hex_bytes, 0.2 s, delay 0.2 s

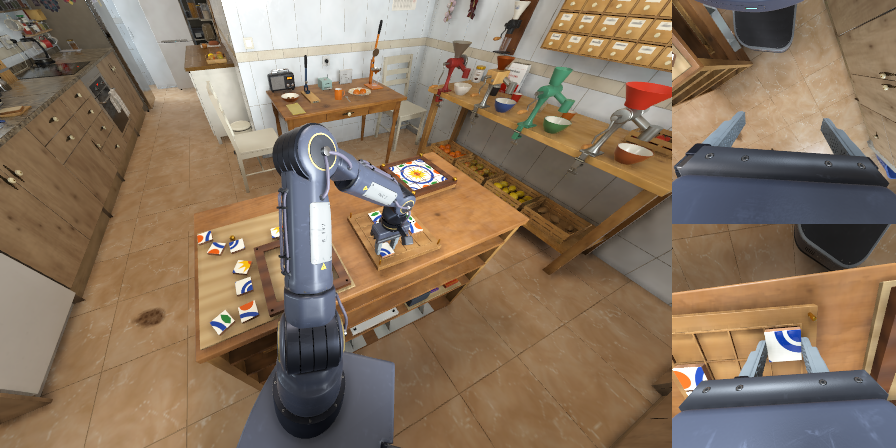R 169 621 465, 0 100 0, -93 0 -37, 48. L -462 343 -176, 0 100 0, -20 0 -98, 110. Base. Head -79 47. Camera 666, 0 73 68, 100 0 0

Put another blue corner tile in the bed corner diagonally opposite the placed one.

8008008008008008006DB800800800800800800000800800800800800
